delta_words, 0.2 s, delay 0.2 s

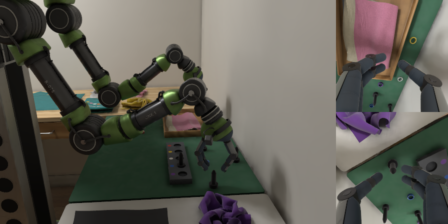R 130 434 750, -1 100 0, -94 -1 34, 36, tips 0 -27 145, 12 26 146, -12 26 147. L 119 381 1262, 12 99 1, 97 -12 20, 23, tips 0 20 145, 12 -19 146, -12 -20 146. Base. Camera 509, -1 33 94, 100 2 0

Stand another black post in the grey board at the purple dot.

R down 29 tipaway 0t500500500i500500500m500500500 L right 0 tipaway 0 open 1t500501500i500500500m500499500 B500500500
